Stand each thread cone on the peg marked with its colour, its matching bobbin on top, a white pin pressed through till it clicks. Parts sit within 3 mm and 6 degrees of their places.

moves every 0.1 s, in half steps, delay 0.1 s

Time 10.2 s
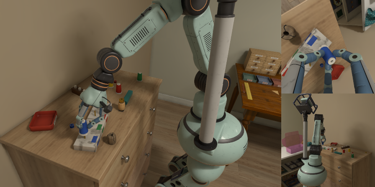C532 R456620380466590475408462487024t500481646i517511646m481511646e542515429

R500530500
R500526500500502500500
R501516502
hold
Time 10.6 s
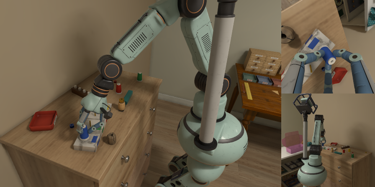C532 R456625380465591475408462488024t500481646i518511646m481511646e539516428

hold
R500500500i491496497m511494495
Rt500504498i493497497m509496496
Rt500501499i498499499m503499499
R500498500t500499500i501501500m499501500
Rt500497500i502502500m497502500
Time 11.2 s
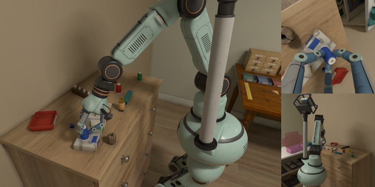C532 R456626380465590475408462488025t500481646i518511646m482512646e540516428

R500494500t500495500i504503500m496503500
R500478500t500490500i508504500m492504500
R501458502499502498500i506502500m495502500
R506434513496510498500
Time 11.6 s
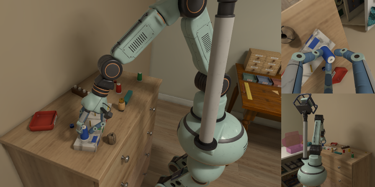C532 R456622380465591475408462488039t500473646i524515646m476515646e542514429

R511422530493520498500m499500500
R523446558493524498500
R532482585496526498500
R535502598496528498500
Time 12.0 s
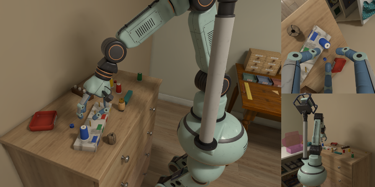C532 R458610387463590476407463502044t500470646i526515646m474515646e551510434

R536508599497530500500
R537510598499530498500
R537510598499528498500
R536510599500528500500
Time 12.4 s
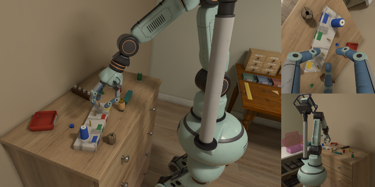C532 R466611409459590482410464523044t500470646i526515646m474515646e562506441

R537510598502530499500
R536508597502530499500
R536508597502530499500
R536510599502530499500
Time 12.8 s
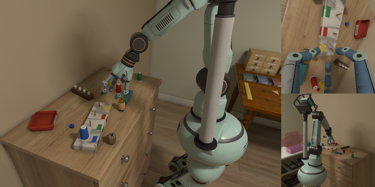C532 R475613433456589491418464545044t500470646i526515646m474515646e573504445

R535510598502530499500
R536510599503532500500
R536510599504532499500
R534508601504532499500
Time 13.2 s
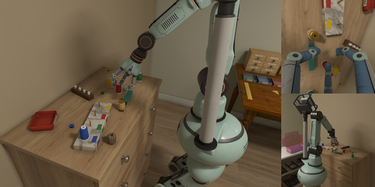C532 R483615455455589502431464562044t500470646i526515646m474515646e579503444

R534508601504532499500
R534510601503532498500
R536510602503532498500
R534510601504530499500
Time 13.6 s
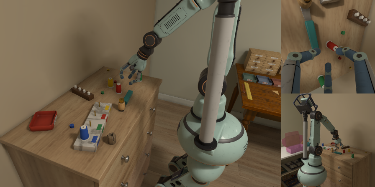C532 R490617474458590512445463575044t500470646i526515646m474515646e579503444

R537510601504532499500
R537508601503532498500
R536508602503532498500
R534508601503530498500
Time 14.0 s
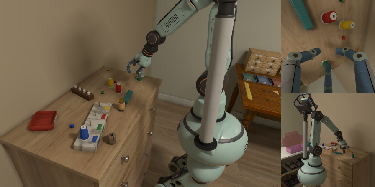C532 R498619496462590523463463585044t500470646i526515646m474515646e576503446

R532510597503528498500
R524508575502522499500
R517504550502516499500
R509500524
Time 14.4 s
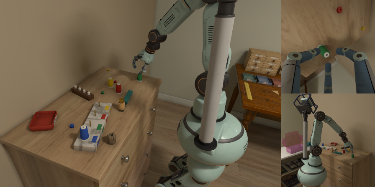C532 R505621516469590530481463591044t500470646i526515646m474515646e571505451

R502500509
hold
hold
R499528498
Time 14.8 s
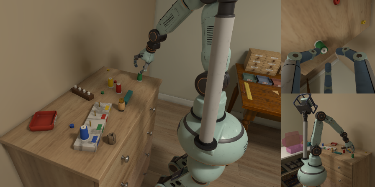C532 R506621519470590532484462591044t500470646i526515646m474515646e570505452

R498552497
R497554500
R498540501t500505500i496498500m505497500
R500522500t500511500i491495500m510494500
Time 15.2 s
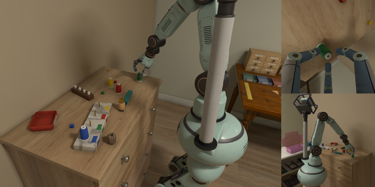C532 R506630519470590532483462591044t500470646i526515646m474515646e564508458

R502508499501500502500i491495500m510494500
Rt500511500i490494500m510494500
R500500500t500501500i498499499m503498499
Rt500504498i493496496m507496496
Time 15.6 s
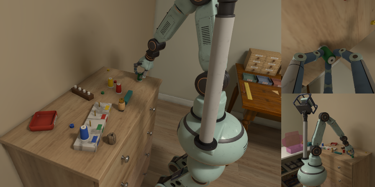C532 R506632519470590533484461591026t500480647i519511647m482511647e563508459

Rt500508495i488493492m512492492
R500498500t500509495i487493493m513492492
R499480498502496499500i488494495m512493494
R495462491502492499500i489495496
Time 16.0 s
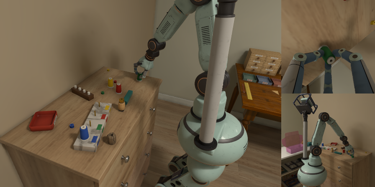C532 R506632519470590533484461591024t500480646i518510645m483510646e563508458

R483460457502484499500t500507497i492496497m510495496
R470468424500474500500t500505498i493497498m507496497
R463476406500470500500
R461484406498470501500t500507497i492496496m509495495
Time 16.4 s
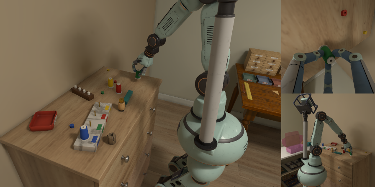C532 R501623507466589529470461587024t500480646i518510646m483510646e571504449

R459488404498470501500t500508497i490495496m511494495
R460488402497468500500t500509496i489494495m512493494
R460488402496468501500
R458490400497468502500i489495495
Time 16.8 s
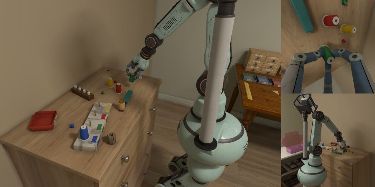C532 R494621489461590521453461579024t500480646i518510645m483510646e574504446

R460490402496470501500
R460490402496468501500
R460492402496468501500
R460492402496470501500
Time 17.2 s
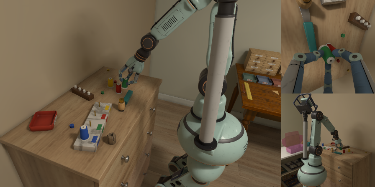C532 R485618468457590510437462567024t500480646i518510645m483510646e575503445

R458492403498470501500
R458492403498468501500
R460492402497468500500
R458492400497470500500
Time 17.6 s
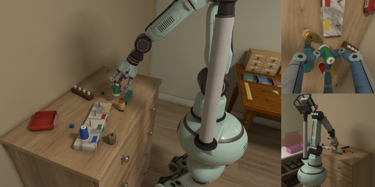C532 R475616444455589498422462549024t500480646i518510645m483510646e570504445

R460492402498470501500
R460492402498470501500
R460494402498470501500
R458494403500470500500
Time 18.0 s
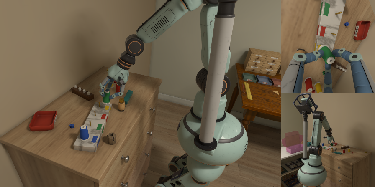C532 R467614422457590488413462531024t500480646i518510645m483510646e561506442

R458492403501472502500
R460492409501474502500
R471496428501478502500
R480496452498486501500
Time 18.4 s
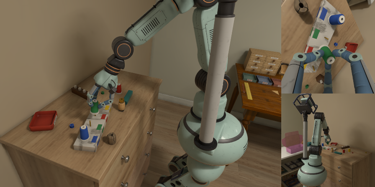C532 R459613404460590482409462514024t500480646i518510645m483510646e554508438

R493498478498492501500t500507497i492496497m509494495
R498500494t500506498i494497498m507495497
R500500500
hold
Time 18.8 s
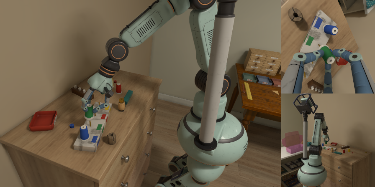C532 R457613397460589479408461507024t500480646i518510646m483509646e551510436

R500502500500500497500t500506497
R497512500504498492500
R494522499506496485500
R494528499506496488500
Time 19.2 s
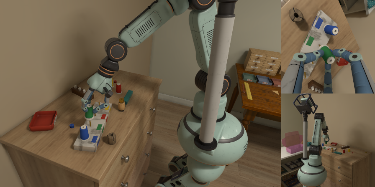C532 R457614397463591480407464506024t500480646i518510646m482509646e549510436

R497530500
R501528502
R501528502
R500528500500502500500
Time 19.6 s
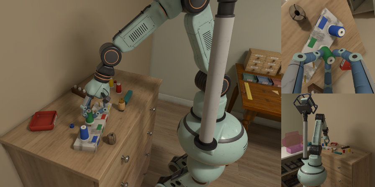C532 R456621397468593481405468503024t500480646i518510646m482509646e543513434

R500526500
R500516500
hold
hold
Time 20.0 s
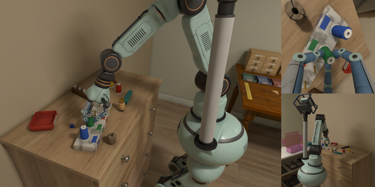C532 R456625397468593482405469504024t500480646i518510646m483509646e542514433

Rt500505498i495498498m506497497
R500498500t500502499i498499499m502499499
Rt500499500i501501500m499500500
R500494500t500497500i503501500m497501500
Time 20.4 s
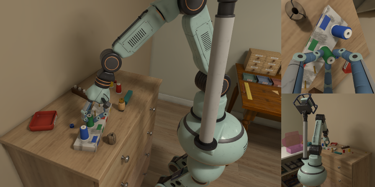C532 R456625397468593482405469504026t500479646i519511646m482510646e542514433

R500474500t500495500i504502500m496502500
R501452504497504500500t500491500i507504500m492505500
R508438527496514501500t500493500i505504500
R515434554496522501500t500496501i503503501
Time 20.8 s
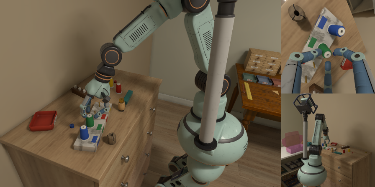C532 R457616400467593482406468509041t500471646i525514646m475514646e548511436

R522460579497524502500i501501501m498501500
R525490595498526501500
R527508601498528501500
R527516601501528502500
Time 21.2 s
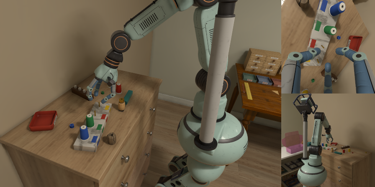C532 R462611420462592486410467528044t500470647i526515647m473515646e558507442

R528518603502528503500
R528518603502530503500
R527518601501530502500
R527516601501528502500
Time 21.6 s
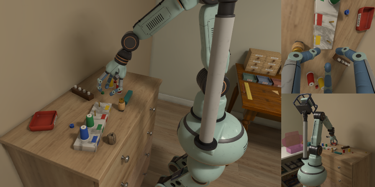C532 R468615442458591495419465547044t500470647i526515647m473515646e564506445

R527516601504528502500
R527516601504530502500
R526518602504530502500
R525518598504528502500
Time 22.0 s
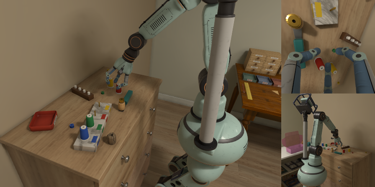C532 R473618462457590504430464562044t500470647i526515647m473515646e566505447

R521514581504524502500
R515508557503516500500
R508506529503508500500
hold
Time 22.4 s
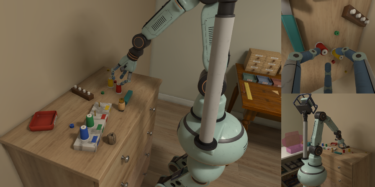C532 R477621478457590512441462571044t500470647i526515647m473515646e565506449

hold
hold
R499526498
R497550500
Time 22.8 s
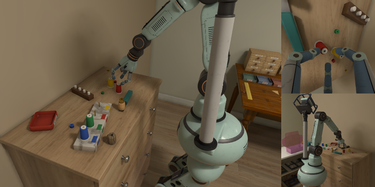C532 R477623478457589513441461571044t500470647i526515647m473515646e564506450

R497554500
R498538501t500506500i494497500m505498500
R502522499t500512500i489494500m510495500
R502508499t500512500i489494500m510495500
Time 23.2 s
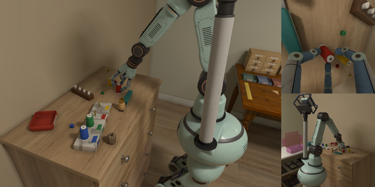C532 R477632478457589513441461571035t500475647i522513647m477513647e557508452

Ri493496500m510494500
Rt500501500i498498499m501499500
Rt500505497i493495496m505497497
Rt500509496i487492493m510494494
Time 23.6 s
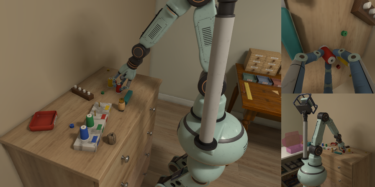C532 R477632478457589513441461571026t500479648i518511648m481511648e557508452

R500498500t500509496i488493494
R500480500502496499500
R498460494502492499500i490494495
R491450466502486499500
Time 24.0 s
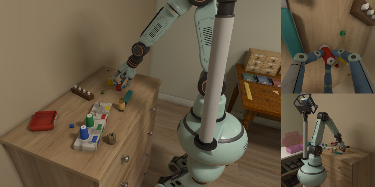C532 R477628477457590512438461569024t500480647i517510647m481510646e560507451

R481450438500480500500
R475460420500476500500
R474472413497474500500t500510496i489493495m511494495
R473480412497474500500t500511495i488492494m513494494
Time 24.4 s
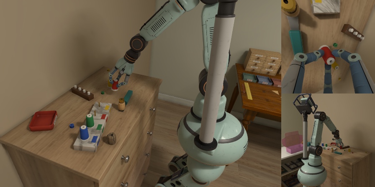C532 R473619464456590507429461559024t500480647i517510646m481510646e565506448

R470484408498474501500t500512495i487492493m514493493
R472486407498474501500
R472488407497474500500
R472490407497474500500t500511495
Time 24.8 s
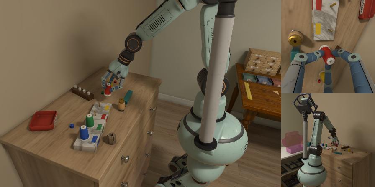C532 R467616444456590497419461544023t500481647i517510646m482510646e564506446

R470492408498474501500
R470490408498474501500
R474492413497476500500
R481494431498482501500
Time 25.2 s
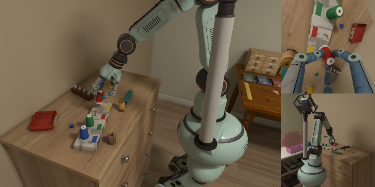C532 R460613421458590488411462526023t500481647i517510646m482510646e557507442

R487496452500486500500
R493498475
hold
R500500500498500501500
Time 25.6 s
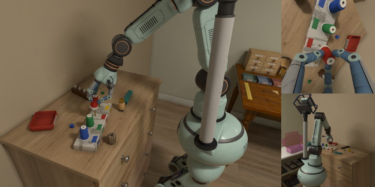C532 R458613414459590485410462521023t500481647i517510646m482510646e555508441

hold
R500502500499498498500
R497510500504492486500
R493520501508488478500
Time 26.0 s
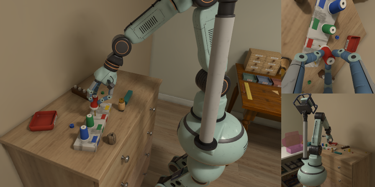C532 R458614414460590484409463520023t500481647i517510646m482510646e555508441

R494528499508490484500
R497530500
R500528500502500499500
R500528500
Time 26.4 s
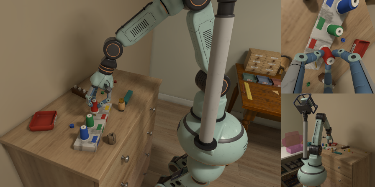C532 R458620414470594486405471513023t500481647i517510646m482510646e548511439

R500530500
R500526500
R500516500
hold
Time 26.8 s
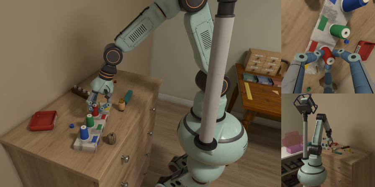C532 R458626414470594487405472513023t500481647i517510646m482510646e544513439

hold
R500500500t500509496i490495496m510494495
R500498500t500503499i497498499m504498499
Rt500499500i501500500m499501500
R500494500t500497500i503501500m498502500
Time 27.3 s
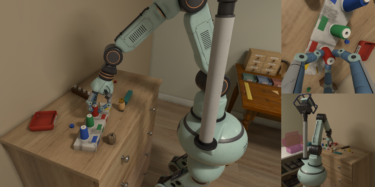C532 R458625414470594487405472513024t500481647i517510647m481511646e544513439

R500476500498502501500t500495500i504502500m496502500
R500454503497504500500t500489500i509505500m491505500
R503434520496512501500t500491500i507504500m494503500
R505426542495520504500t500495500
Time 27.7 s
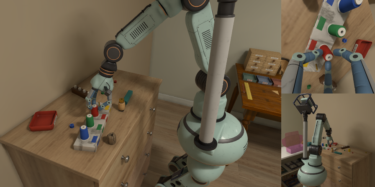C532 R458620414469594486405472515034t500475647i521512647m477513647e547511439

R508454571498524504500
R507492592501528504500
R507514602501528504500
R507518602501528504500
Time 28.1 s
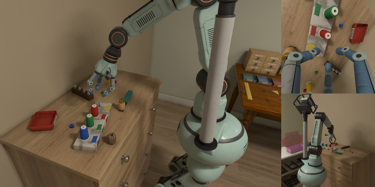C532 R459611432464593491412469535044t500469647i526515647m474515647e557508444

R508516603502528506500
R508516603502528506500
R508518603502530503500
R507520602502530503500
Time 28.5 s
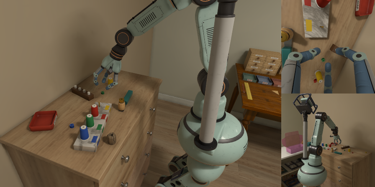C532 R461614455459591499422465552044t500469647i526515647m474515647e558508448

R508518603504528505500
R507516602504528505500
R507516602504528505500
R506518600502528506500
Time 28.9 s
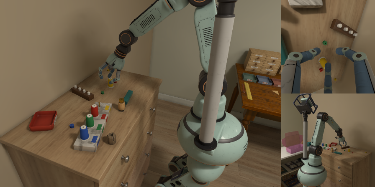C532 R462618475457590508434463565044t500469647i526515647m474515647e556508451

R505514580501522504500
R504508556501516502500
R502504529
hold
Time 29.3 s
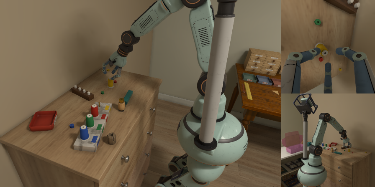C532 R463621493457589516448461576044t500469647i526515647m474515647e553511456

hold
hold
R499528498503502500500
R499552498
